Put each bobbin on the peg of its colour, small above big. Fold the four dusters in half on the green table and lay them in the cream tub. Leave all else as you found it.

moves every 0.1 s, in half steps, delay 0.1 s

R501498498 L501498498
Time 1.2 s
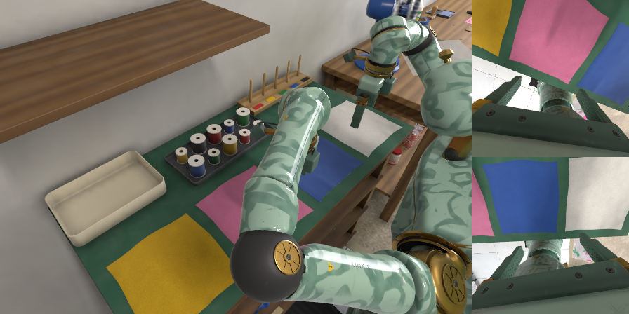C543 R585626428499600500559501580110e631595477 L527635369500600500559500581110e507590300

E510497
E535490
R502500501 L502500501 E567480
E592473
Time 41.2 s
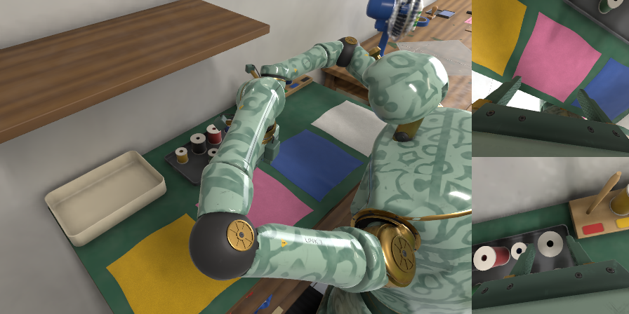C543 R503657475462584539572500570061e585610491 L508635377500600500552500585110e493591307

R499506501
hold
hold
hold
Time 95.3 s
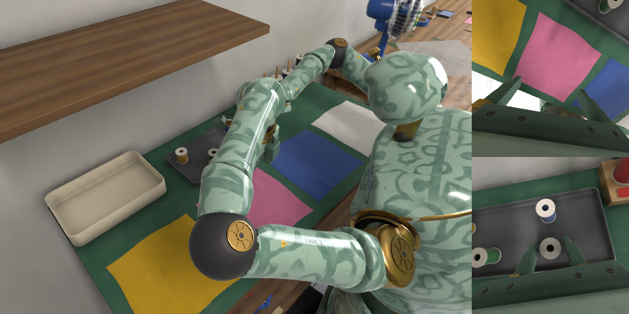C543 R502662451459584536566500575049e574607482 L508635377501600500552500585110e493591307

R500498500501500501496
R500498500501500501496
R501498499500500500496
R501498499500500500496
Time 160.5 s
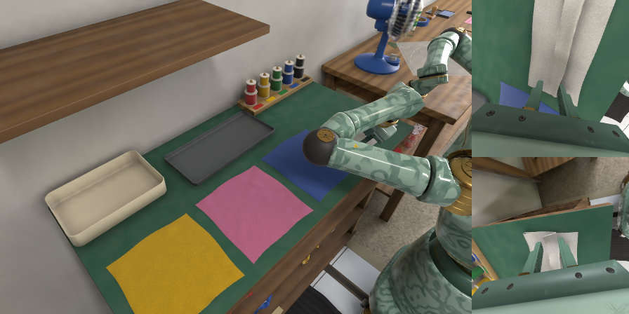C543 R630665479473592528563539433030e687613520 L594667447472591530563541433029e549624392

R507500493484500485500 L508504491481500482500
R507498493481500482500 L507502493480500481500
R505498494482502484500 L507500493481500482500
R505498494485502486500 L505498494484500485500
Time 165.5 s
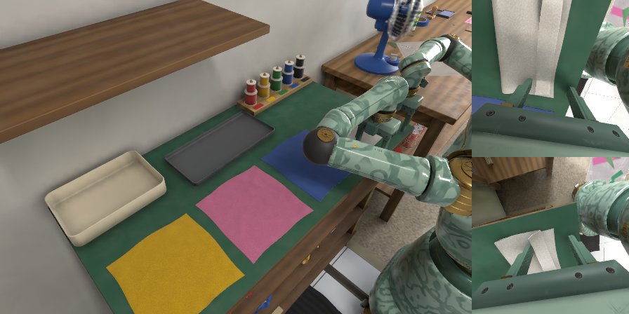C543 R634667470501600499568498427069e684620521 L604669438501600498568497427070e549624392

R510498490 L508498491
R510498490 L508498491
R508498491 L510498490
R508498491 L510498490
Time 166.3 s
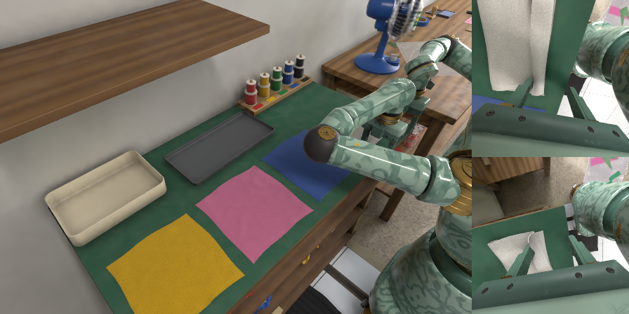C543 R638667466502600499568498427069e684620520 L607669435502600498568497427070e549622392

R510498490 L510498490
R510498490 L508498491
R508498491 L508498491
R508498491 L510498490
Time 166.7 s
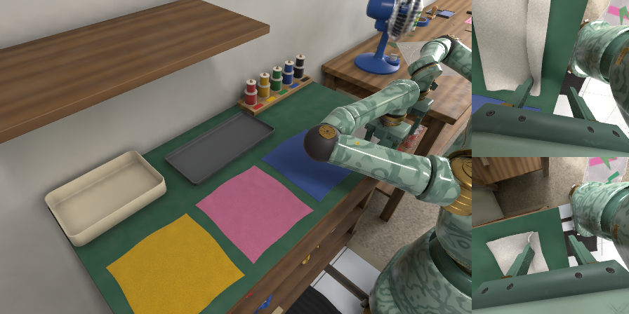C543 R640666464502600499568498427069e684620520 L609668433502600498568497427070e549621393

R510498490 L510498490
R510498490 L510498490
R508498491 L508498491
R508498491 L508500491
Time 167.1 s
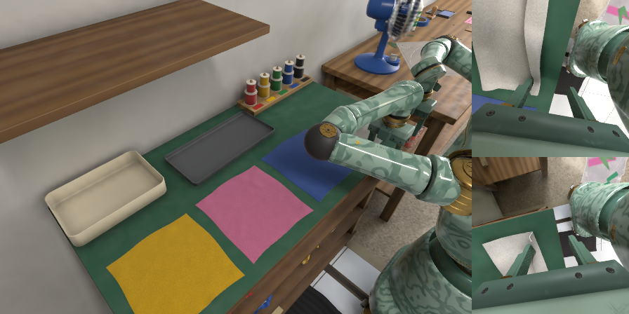C543 R641666463502600499568498427069e683620520 L611668431502600498568497427070e549620393

L505500494e500506503
hold
R501498499 L501498499
hold
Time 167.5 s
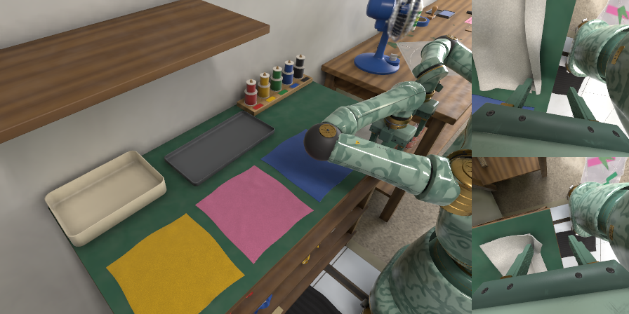C543 R642666462502600499568498427069e683620520 L611668430502600498568497427070e550621393

hold
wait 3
R493500507500500500495 L493500507500500500495
R486500515 L486500515
R489500515500500500495 L486500512
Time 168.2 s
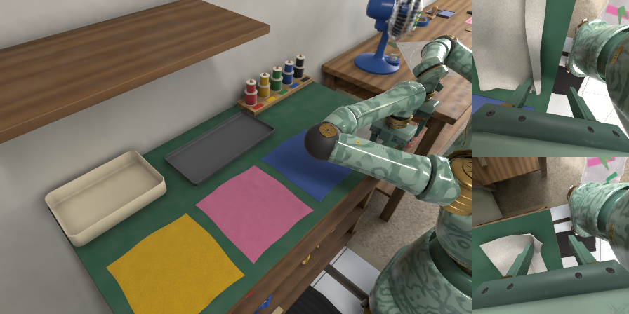C543 R642666462502600499568498427069e683620520 L611668431502600498568497427068e549621393

R496498504500500500495 L494498503500500500495
R501498499
R501500499500500500495 L503498500501500501495
hold
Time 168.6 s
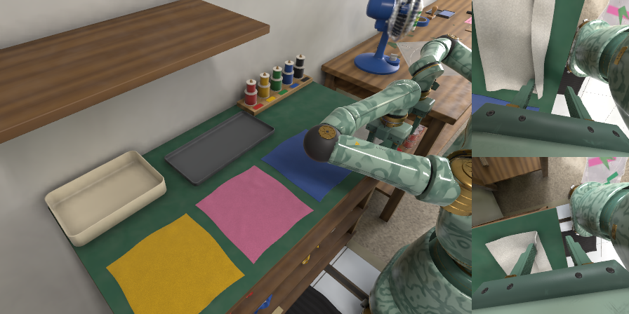C543 R640666464502600498568498427059e684620520 L609668432502600497568497427060e549621393

R500500500500500500495 L501500499500500500495
R501498499
R501498499500500500495 L500498500500500500495
hold
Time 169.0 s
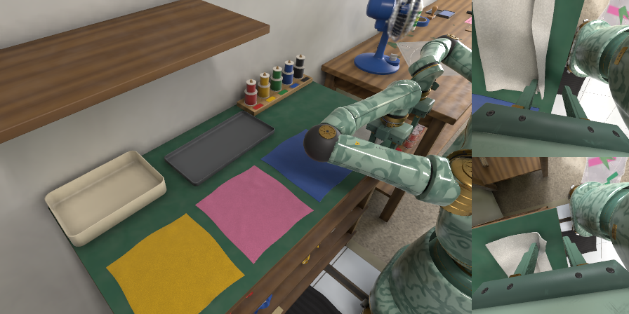C543 R640666464502600498568497427049e684620520 L609668432502600498568497427050e549621393

hold
L501500499
hold
R500500500500500500495 L500500500500500500495
R495500506 L495498506
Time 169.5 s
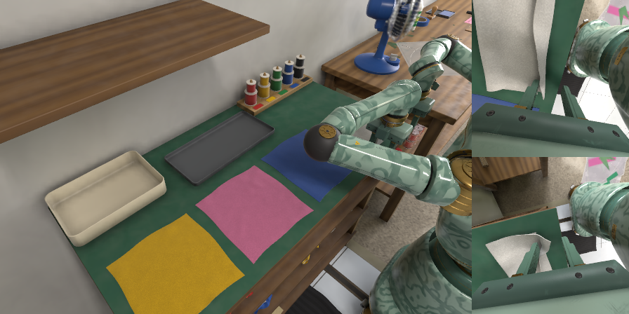C543 R640666464502600498568497427039e684620520 L609668432501600498568497427040e549621393

R488498513500500500495 L488498513500500500495
R489498512 L490498510
R496498504501500501495 L496500504500500500495
hold
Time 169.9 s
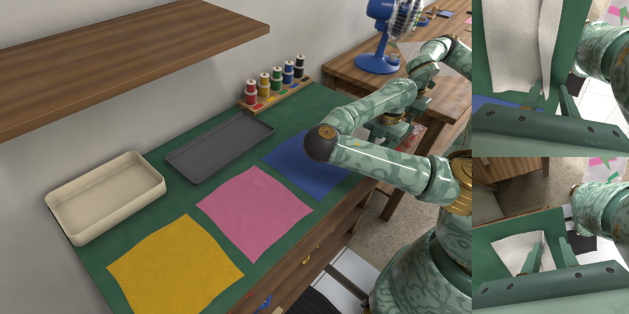C543 R638666466502600498568497427029e684620520 L607668434502600498568497427030e549622393

R501498499500500500495 L501498499500500500495
hold
R501500499500500500497
hold
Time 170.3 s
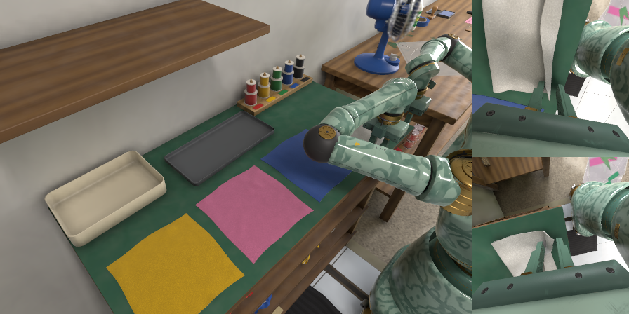C543 R638666466502600498568497427021e684620520 L607668434502600497568497427025e549622393

hold
R497500503500500500496 L497500503500500500496
R496498504 L496500504
R497498503500500500496 L497500503500500500496
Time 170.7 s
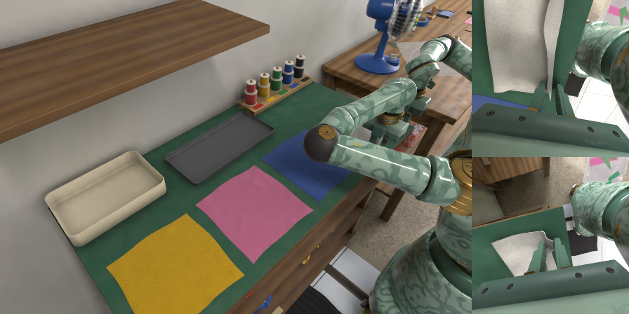C543 R638666466502600498568498427017e684620520 L607668435502600497568497427021e549622393

hold
R500500500500500500496 L500498500501500501496
hold
R501500499500500500497 L501498499500500500497
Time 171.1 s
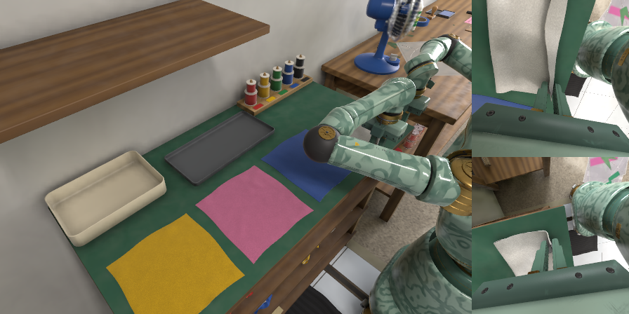C543 R637666467502600498568497427009e684619520 L607668435501600498568498427013e549622392

R501498499
R501498499500500500497 L501498499500500500497
hold
L500500500500500500497
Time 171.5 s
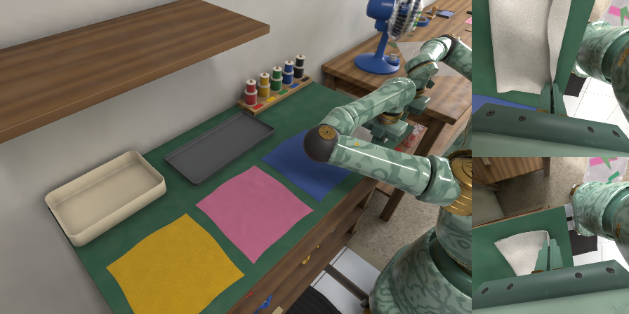C543 R638666467502600498568497427002e684619520 L607668435501600498568497427003e549622392

hold
hold
R500500500500500500506 L501498499500500500506
hold
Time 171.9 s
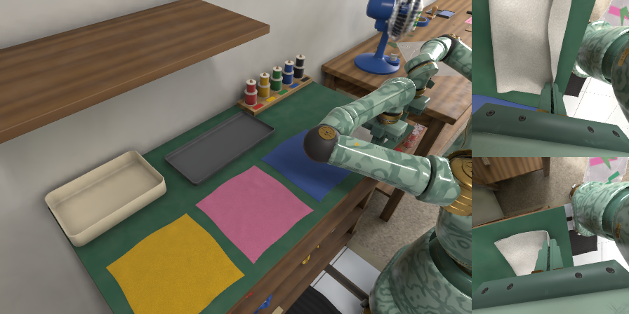C543 R638666467502600498568497427002e684619520 L607668435502600498568497427002e549622392

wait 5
R501500499
hold
hold
R500498500 L500496500
R499494501501500501500 L497492503
R495486506 L495486506501500501500
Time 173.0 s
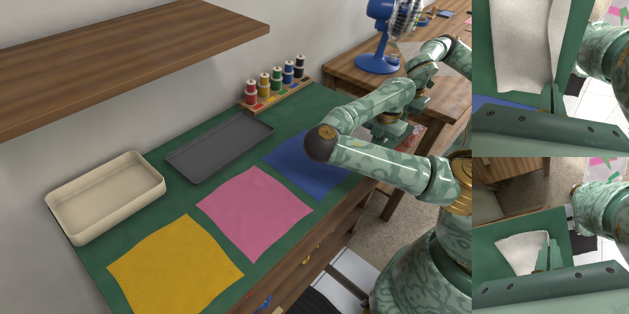C543 R637666467502600498568497427002e684619520 L607668435502600498568497427002e549622392

R493478507501500501500 L490480507
R490472510501500501500 L488474510503500503500
R489472512 L486472512
R486472515503500503500 L484472515503500503500
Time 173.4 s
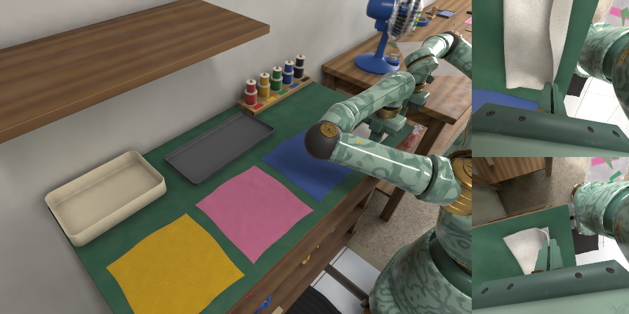C543 R636661469501600499568499427002e685617520 L604663437501600499568499427002e549619392

R485474516 L479474516e498490493
R482476519 L479476516e500496497
R482478519 L479478519
R481480520 L478482521
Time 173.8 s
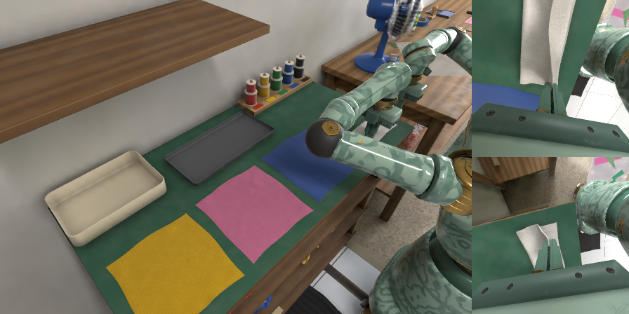C543 R632656472500600500568500427002e685612520 L600658441500600500568500427002e549616391

R479482522 L478482521
R479484522 L478484521
R479484522 L478484521
R481486523 L478486521
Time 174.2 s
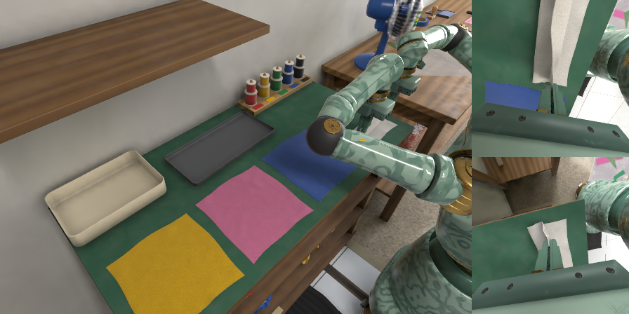C543 R628653477500600500568500427002e685610519 L595655445500600500568500427002e550615391

R481486523 L478484521
R481486520 L479486519
R484488518 L482488516
R489492512503500500500 L488492513
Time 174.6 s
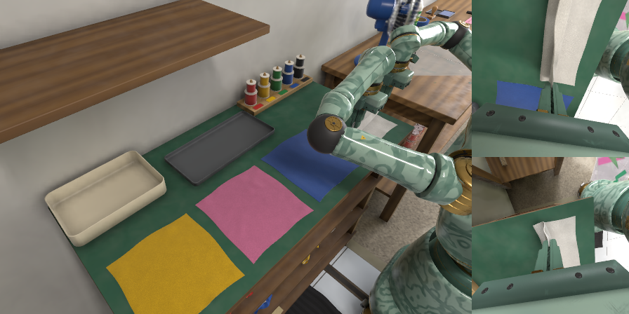C543 R624650482500600500568500427002e684607518 L591652449500600499568500427002e550613392

R495494509 L493494507
L497496503
hold
hold
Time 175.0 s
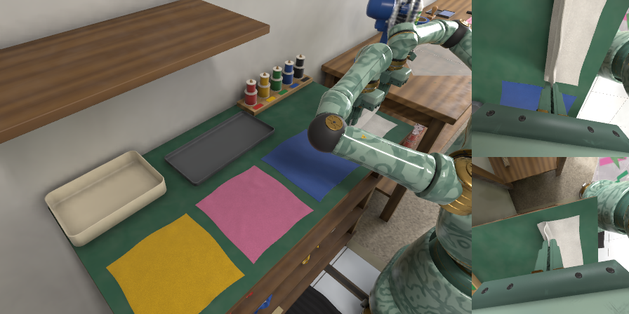C543 R622649483500600501568501427002e684606517 L589651451500600500568500427002e550613392

hold
hold
hold
hold
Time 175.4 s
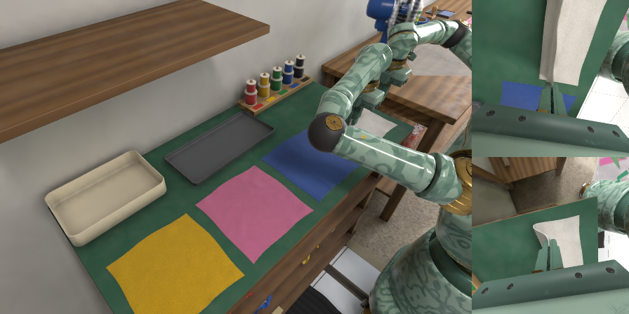C543 R622649483500600501568501427002e684606517 L589651451500600500568500427002e550613392

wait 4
R503500497 L503500497501500501500
R504504496501500501500 L504504496503500503500
R508508491504500504500 L508508491506500503500
R511512485506500508500 L512512487507500504500
R514514483507500510500 L514516483509500508500
